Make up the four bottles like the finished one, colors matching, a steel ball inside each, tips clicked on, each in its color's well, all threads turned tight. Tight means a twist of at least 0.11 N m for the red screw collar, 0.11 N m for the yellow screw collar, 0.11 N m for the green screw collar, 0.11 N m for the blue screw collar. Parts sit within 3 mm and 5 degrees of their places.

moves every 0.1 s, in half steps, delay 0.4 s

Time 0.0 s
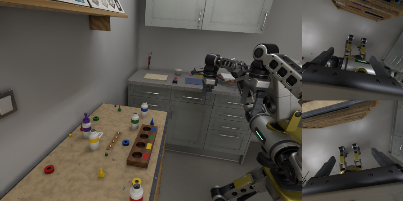C523 R578591469500600500514500599110e635555510 L600571405500600500514500599110e624550346

hold
R500496500 L500496500
R500484500e500484500 L500484500e500484500
R500468500e500466500 L500468500e500466500
R500456500e500458500 L500456500e500458500
R500448500e499458496 L500448500e504456505
R500454500e499460498 L500454500e501458504
R500458500e500460500 L500458500e501460502
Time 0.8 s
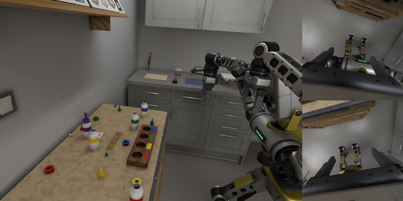C523 R578588469500600500514500599110e635553509 L600568405500600500514500599110e624549346

R500460500e500460500 L500460500e502458499
R500462500e500458500 L500460500e499460498
R500462500e500460500 L500462500e496460498
R500462500e501460502 L500464500e497462497
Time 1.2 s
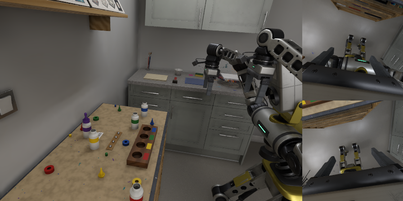C523 R578577470500600500514500599110e635544509 L600558405500600500514500599110e624540347

R500472500e501462504 L500472500e499462493
R500488500e501478504 Le500478494
hold
hold
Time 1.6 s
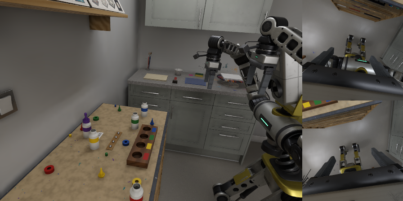C523 R578568469500600500514500599110e635535509 L600549405500600500514500599110e624531347

hold
hold
hold
B503500507
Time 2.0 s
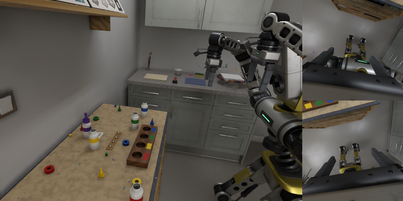C523 R578566470500600500514500599110e635530510 L600546405500600500514500599110e624526346

B510500520
B517501535
R496502498 L496500498 B524501547
R497500497 B529501558
B532502566
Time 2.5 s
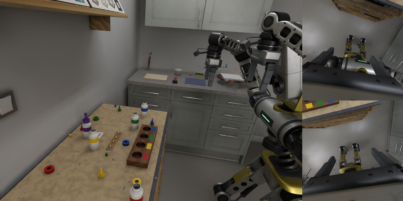C523 R577566468500600500513500599110e634530509 L600546404500600500513500599110e624526346

R499500498 B534502570
L500500497 B534502570
B533502567
B530502561
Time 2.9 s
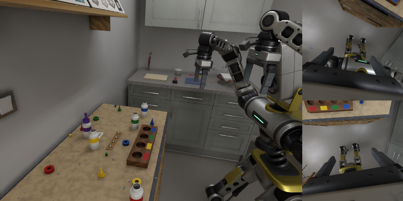C523 R560566454500600500497500600110e613530505 L593546394500600500497500600110e625526341

B526502553
B520501541
B513500527
B505500512
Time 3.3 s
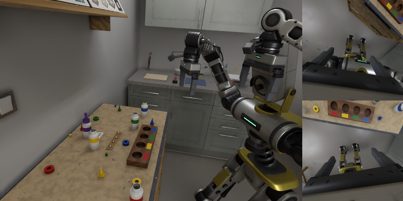C523 R540566431500600500476500597110e582530491 L585546379500600500476500597110e629526335

R501500504 L501500504 B505500495
B514500478
R497500503 B527499462
B537498449
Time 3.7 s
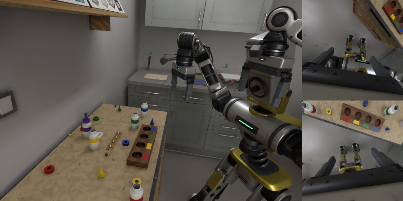C523 R532566417500600500466500594110e564530480 L583546371500600500465500594110e632526331

R496502501 L494500500 B545498440
B548498435
B548497434
B544497438
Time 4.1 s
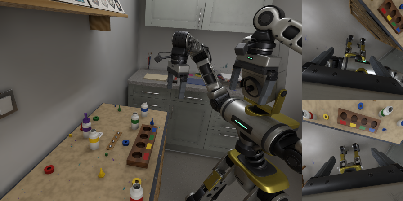C523 R525566424500600500473500596110e562530482 L572546373500600500473500596110e621526329

B538498448
B528499461
B517499476
hold
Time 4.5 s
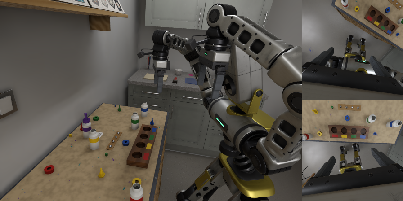C523 R508566440500600500493500600110e556530490 L543546381500600500493500600110e583526328

R503498497
hold
hold
hold
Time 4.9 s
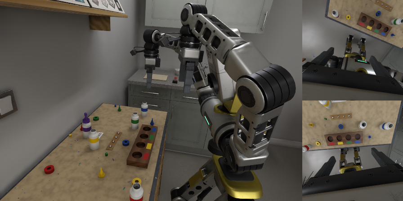C523 R500566450500600500503500600110e553530496 L529546388500600500503500600110e559526332

L500500500
hold
hold
hold
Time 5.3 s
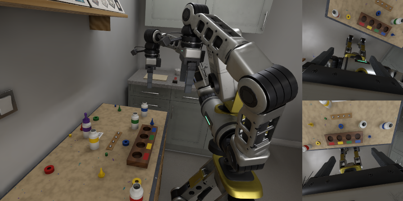C523 R500566449500600500503500600110e553530496 L530546388500600500503500600110e560526332

R492522509 L491518489500504500500
R483546523e481526533 L480538477500510500500
R471570533 L467558468500514500500
R466584540 L459572459500518500500e479534449
R467590545 L458578455500520500500e479540446
